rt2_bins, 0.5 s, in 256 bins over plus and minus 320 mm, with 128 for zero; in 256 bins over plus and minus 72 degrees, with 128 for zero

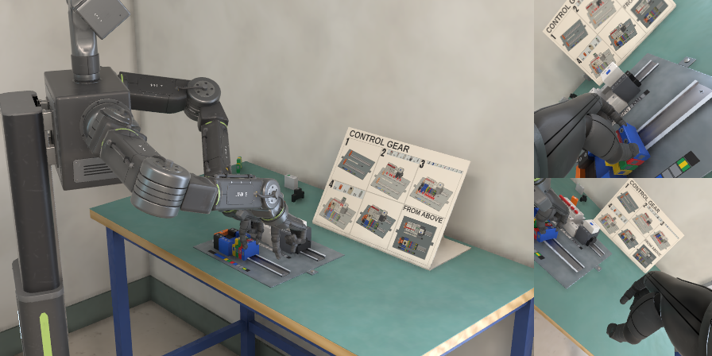R 431 -330 150, 0 1 -100, 90 43 0, 21, tips 12 16 104, 12 62 105, 5 37 62, -9 34 56, -18 33 50. L 440 -52 47, -1 2 -100, -93 -38 0, 17, tips 13 -19 105, 12 -59 105, 5 -38 53, -8 -35 47, -18 -35 43. Base. Camera -183 -1916 973, 32 88 -35, 94 -34 -1

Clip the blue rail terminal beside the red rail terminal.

0 128 128 128 128 128 128 189 128 128 128 128 128 128 128 128 128 128 128 128 128 128 128 128 141 146 128 128 119 178 128 132 128 128 124 128 128 128 129 128 128 129 128 128 129 128 128 128
